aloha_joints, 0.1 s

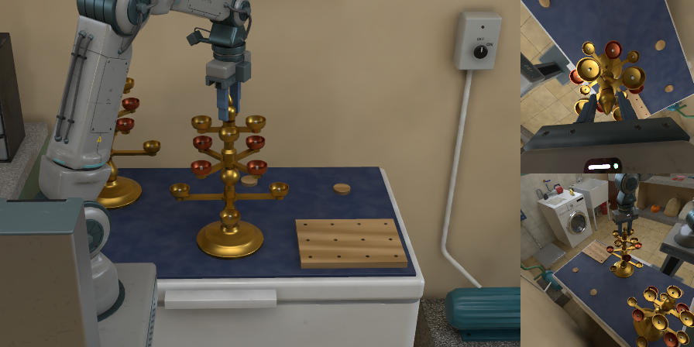R joints 52 15 19 99 -5 68 89, 437 -273 341, 0 0 -100, 87 -50 0, 38. Torso joints 606. Base. Camera -1047 -278 1019, 87 -4 -49, -4 -100 1
[0.902, 0.257, 0.332, 1.725, -0.091, 1.179, 1.545, 0.34, 0.606, 0.000, 0.000, 0.000]

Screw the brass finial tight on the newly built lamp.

[0.944, 0.261, 0.386, 1.725, -0.108, 1.179, 1.090, 0.34, 0.606, 0.000, 0.000, 0.000]
